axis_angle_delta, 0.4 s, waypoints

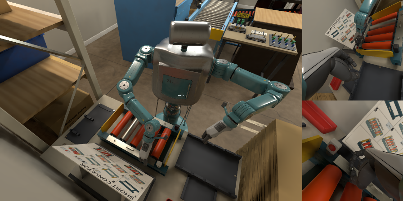R 623 -55 72, 2 0 -100, 99 -17 2, 0, tips 10 37 106, 25 56 107, 7 45 71. L 479 241 247, 0 -1 -100, -71 70 -1, 20, tips 15 -29 125, 21 -64 125, 4 -64 125. Base. Camera 897 58 941, -62 -20 -76, -31 95 1

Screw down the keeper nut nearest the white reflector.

right position: 0.0 0.0 0.0; thumb: 0.8 0.2 -0.2; index: -0.5 -0.2 -0.2; middle: 0.0 0.0 0.0
left thumb: 0.0 0.0 0.0; index: 0.0 0.0 0.0; middle: 0.0 0.0 0.0
base: 0.0 0.0 0.0
